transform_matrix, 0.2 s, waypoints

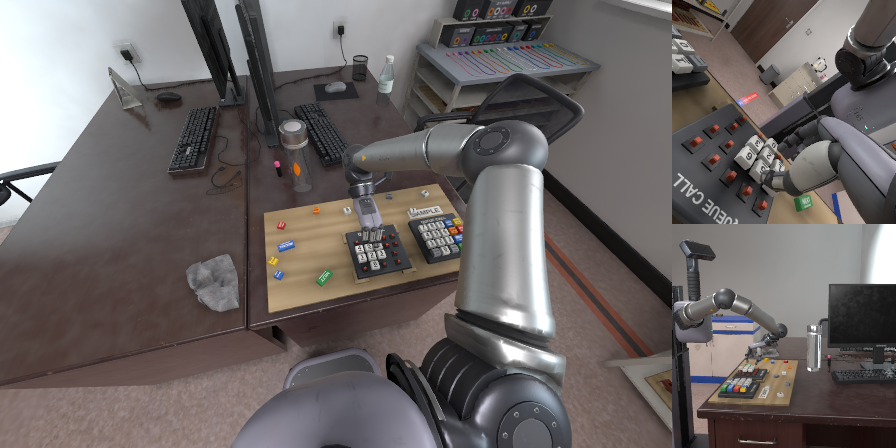R 388 -172 78, -24 0 -97, -97 0 24, 17, tips 12 18 105, 13 61 106, 5 35 60, -8 34 55. Base. Camera 121 -18 572, 56 -13 -82, -22 -97 0
matrix: -0.002 -0.972 -0.237 0.388 -1.000 0.002 0.000 -0.172 0.000 0.237 -0.972 0.078; gripper: 0.017; thumb: 0.012 0.018 0.105; index: 0.013 0.061 0.106; middle: 0.005 0.035 0.060; ring: -0.008 0.034 0.055
base: 0.000 0.000 0.000

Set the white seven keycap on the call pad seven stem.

matrix: 0.257 -0.950 -0.177 0.407 -0.966 -0.252 -0.048 -0.204 0.000 0.184 -0.983 0.077; gripper: 0.023; thumb: 0.012 0.014 0.105; index: 0.013 0.064 0.106; middle: 0.005 0.036 0.061
